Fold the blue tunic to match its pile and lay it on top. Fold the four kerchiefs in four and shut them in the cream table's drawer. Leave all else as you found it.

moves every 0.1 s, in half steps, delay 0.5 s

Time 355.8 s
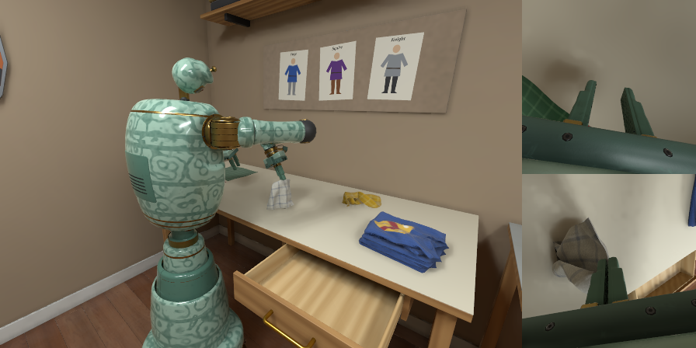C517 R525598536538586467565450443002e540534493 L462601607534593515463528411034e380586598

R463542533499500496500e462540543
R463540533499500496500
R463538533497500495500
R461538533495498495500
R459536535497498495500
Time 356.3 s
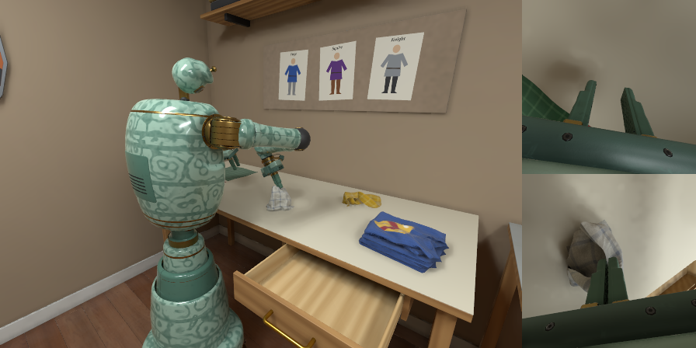C517 R520611542539585465564447444002e535543502 L462601607534593515463528411034e380586598

R459532537497500494500
R459526537497500494500
R457520536497498495500e438526536
R463514531498498498500
R473508522500500498500
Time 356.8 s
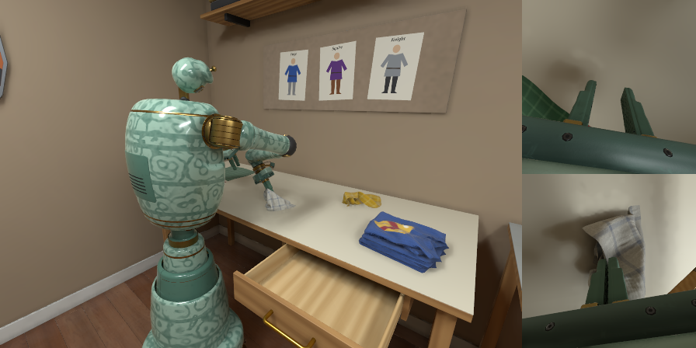C517 R510622551543582461562442447002e522552514 L462601607534593515463528411034e380585597

R486502510
R496500501
R500500500500500500500
hold
hold
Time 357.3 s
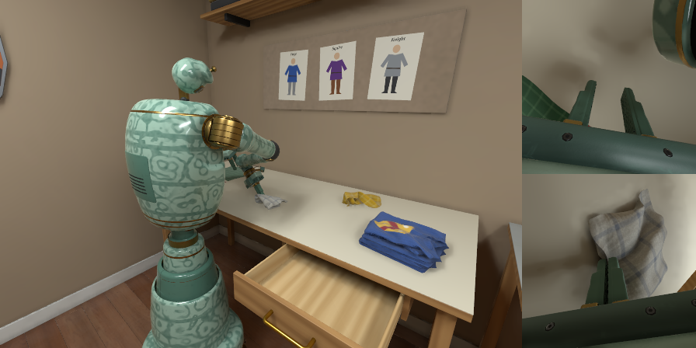C517 R499629561547578458559437449002e506559525 L462601607534593515463528411034e380586598

R500500498500500500510
R500500498500500500507
hold
R500498500
R500498500500500500507
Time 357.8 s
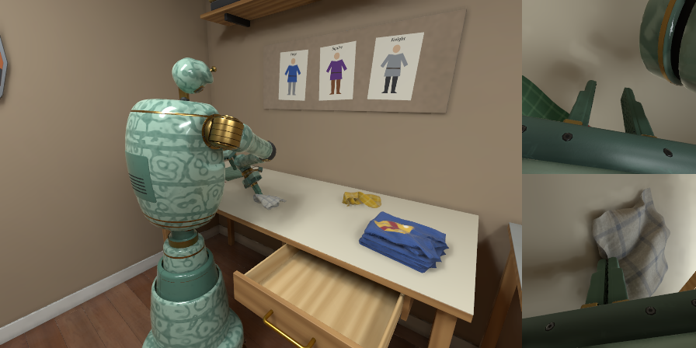C517 R497630562547578458558437449002e503560526 L462601607534593515463528411034e380586598

hold
hold
hold
hold
hold
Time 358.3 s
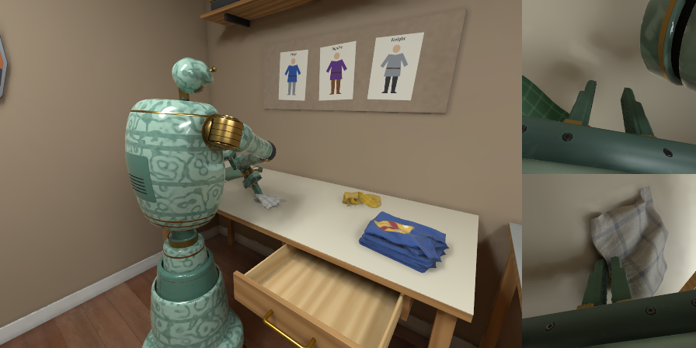C517 R497630562547578458558437449007e503560526 L462601607534593515463528411034e380586598

R491490507502500502503
R482478514503500505509
R482462514510500512500
R487452508518500519505
R498450500521500523500
R507454493521500525503
R519462480521500525500e573496438
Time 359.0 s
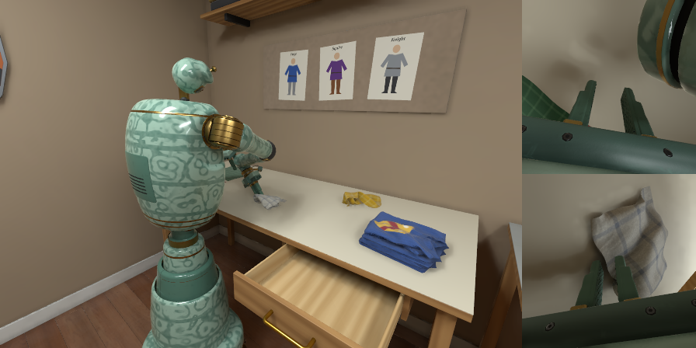C517 R496627564546579459559439448023e503558527 L462601607534593515463528411034e380586598

R530472470521500525503e576510422
R538480461521502525500e571514411
R540482459521502525500e564516404
R540482461521500523500e552518402
R540482459519500523505
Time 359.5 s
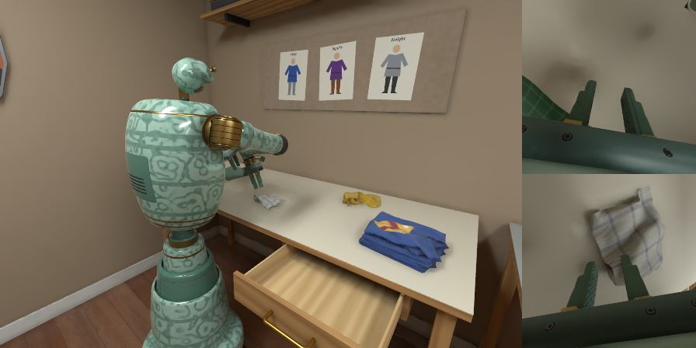C517 R496615563528593476570463439031e520552517 L462601607535593515463528411034e380585597

R540484459519500525500
R540486461521500525500
R538496463521502525500
R537506465521504525500
R535514467519506525500
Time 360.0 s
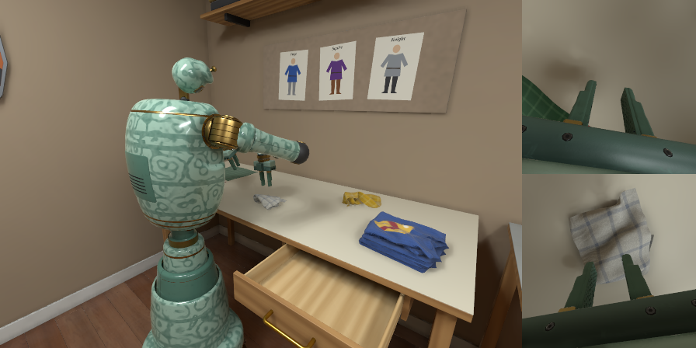C517 R507610553506600496575493434039e537556491 L462601607535593515463528411034e380586597

R535518469519506525503
R537520469519504525500
R537518467521504525500
R535516467521506525500
R535516469519506525500
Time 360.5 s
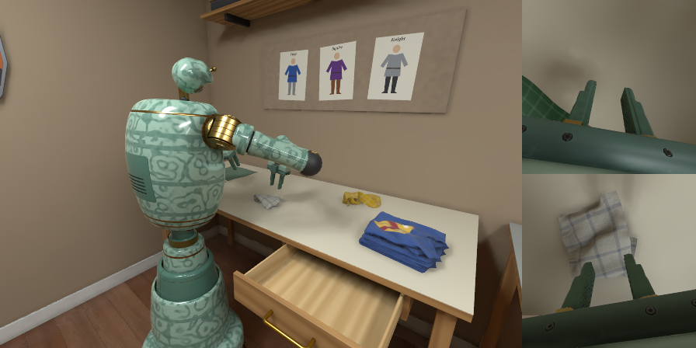C517 R517609544484598514572521434039e541559468 L462601607534593515463528411034e380586597

R530512474516504518500
R521508481510502514500
R510504489505502507500
hold
hold
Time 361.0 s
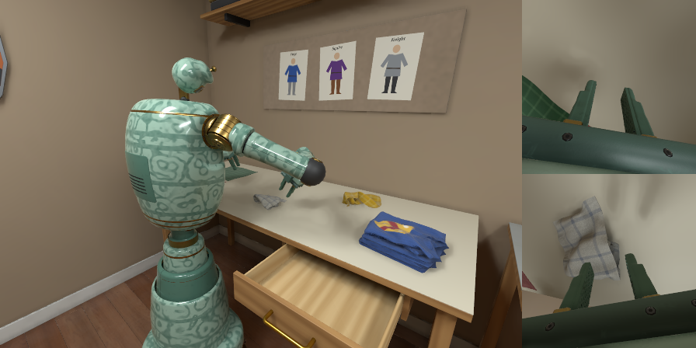C517 R528614534461585534559552438042e538561444 L462601607534593515463528411034e380586597

hold
R497500504500492498500
R497500506501486494500
R495500507501480490500
R495502509502474488500
R494500511502472486500
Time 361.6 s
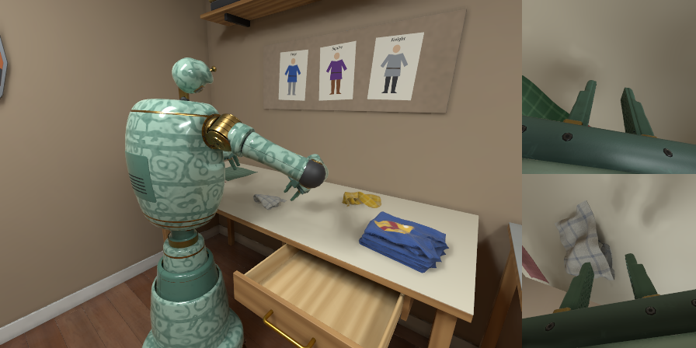C517 R531616531456581539555558440042e537561441 L462601607534593515463528411034e380586597

R494500511502472486500
R494500511502472486500
R495500509502472486497
R495500509502472486500
R494500511502472488500
